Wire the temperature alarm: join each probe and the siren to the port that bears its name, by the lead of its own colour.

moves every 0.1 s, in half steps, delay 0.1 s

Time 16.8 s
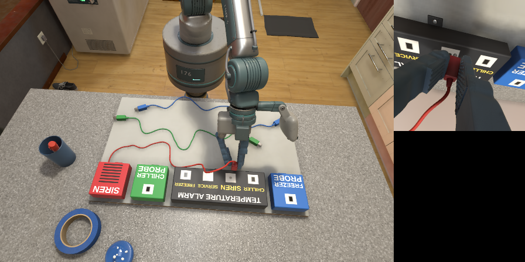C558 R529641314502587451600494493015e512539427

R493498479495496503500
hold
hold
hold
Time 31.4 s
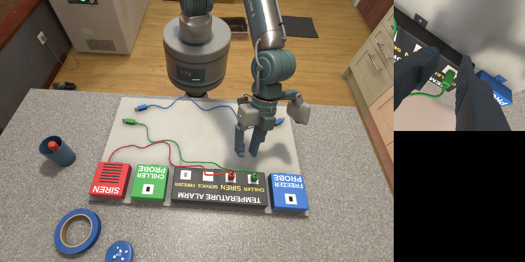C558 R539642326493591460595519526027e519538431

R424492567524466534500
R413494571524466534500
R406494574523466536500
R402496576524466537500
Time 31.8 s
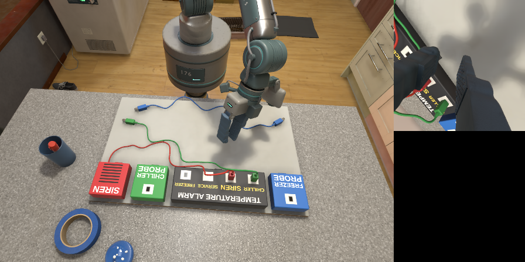C558 R524641339478594472578534553027e515533436

R399496576524466537500
R396498576524466537500
R394498577526466535500
R395500575526466535500
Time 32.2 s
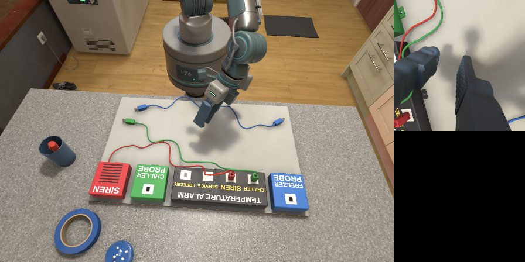C558 R503641354460589480551540576027e511528442

R396500571523466536500
R401502567523466536500
R405504562523466536500
R413506556524466537500
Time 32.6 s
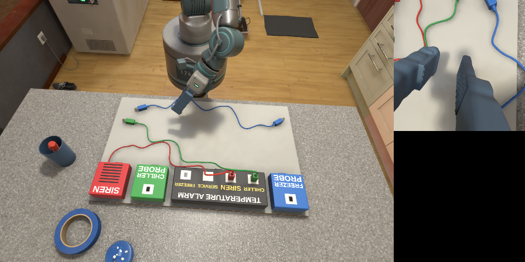C558 R485642367446582482524536590027e507525448

R419506551524466537500
R427510541523466536500
R434512535521466535500
R447514525520468533500
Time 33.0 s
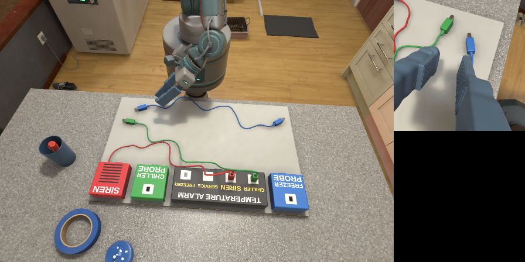C558 R465643379430568478489519597027e504524449

R460516515518472529500
R469520506515480522500
R478518503510486516500
R488510503
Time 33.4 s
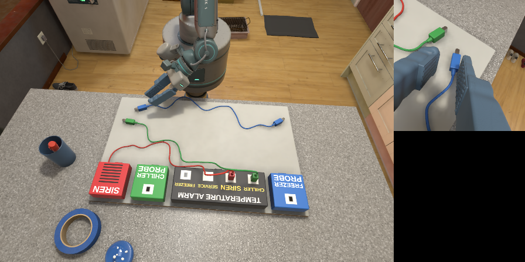C558 R457647382423557472468503595027e503527443

hold
hold
hold
hold
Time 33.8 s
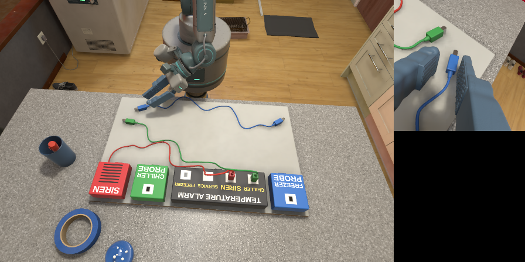C558 R455649382421554470464498593027e503528441

hold
hold
R500498500
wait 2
R500498503
hold
R498500503
R492504504499500502500
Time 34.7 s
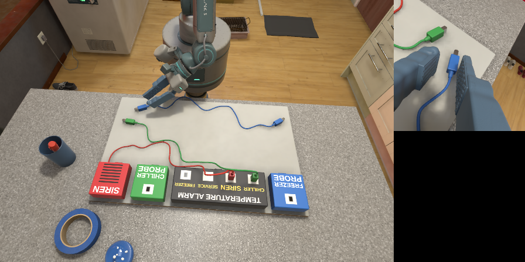C558 R455649382421554470464499593027e503529441

R486508504497500500500
R483512505497502500500
R483516502
R484520498
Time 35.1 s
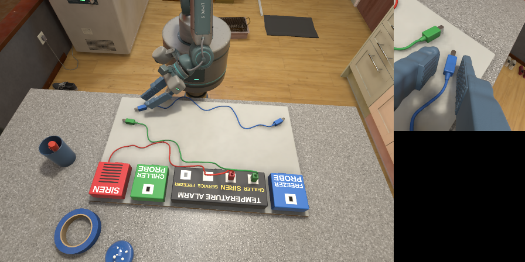C558 R452651383420553470465500594027e502530439

R485520496
R487518497
R488514499
R490510500
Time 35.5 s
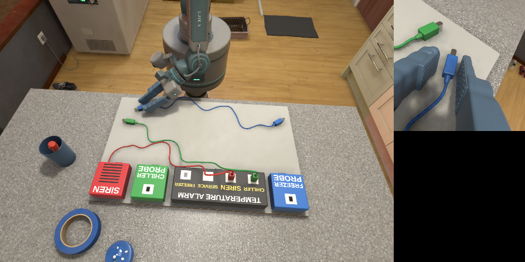C558 R449656381420553470465500594027e500533434

R494508501
hold
hold
R499502502500500500473
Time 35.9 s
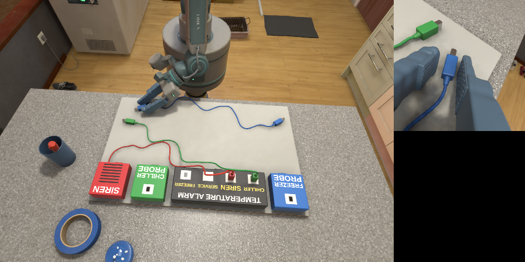C558 R448657381420552470465500594027e499534432

hold
hold
hold
hold
